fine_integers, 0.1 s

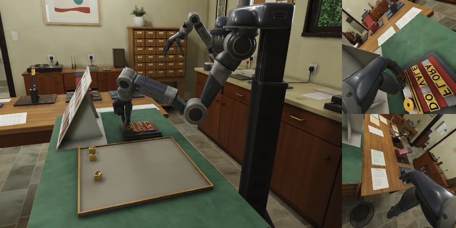R 340 -401 312, 0 0 -100, 97 -26 0, 96, tips 15 -12 123, 21 106 124, 4 106 125, -13 107 122, -28 104 102. L 535 102 49, -3 6 -100, -44 89 7, 22, tips 15 -28 125, 24 -65 125, 6 -64 125, -10 -43 56, -22 -42 51. Base. Camera 297 1156 446, 3 -95 -32, -100 -4 2
34012,-40118,31170,24878,19162,-79,9600,1497,-1206,12306,2112,10566,12424,394,10633,12532,-1255,10671,12162,-2815,10438,10222,53543,10243,4941,7088,-30402,-1008,2170,1497,-2806,12456,2396,-6508,12524,591,-6444,12549,-1037,-4324,5564,-2191,-4166,5105,0,0,0

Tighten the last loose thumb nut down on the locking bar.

33994,-40120,31173,24876,19159,-80,9600,1492,-1200,12307,2112,10562,12425,393,10631,12533,-1256,10666,12164,-2815,10434,10224,53504,10222,4989,7875,-30183,-1018,2627,1597,-2506,12456,2396,-6808,12524,591,-6744,12549,-1058,-4360,5535,-2124,-4087,5136,-13,12,1
